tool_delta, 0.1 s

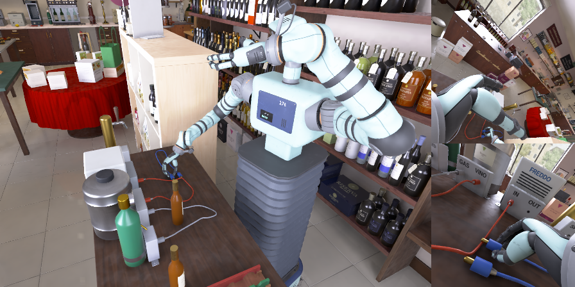R -212 807 1068, 6 94 -33, -91 -8 -40, 11, tips 13 25 104, 18 50 105, 3 47 105. L 31 125 682, -49 4 87, 78 -42 46, 81, tips 13 10 103, 18 -89 104, 3 -89 105. Base. Camera 822, 1 50 86, 100 -2 0

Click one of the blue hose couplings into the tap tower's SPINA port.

R500500490497500505489t501512497i499491497m501495498 L500500501 B500500500
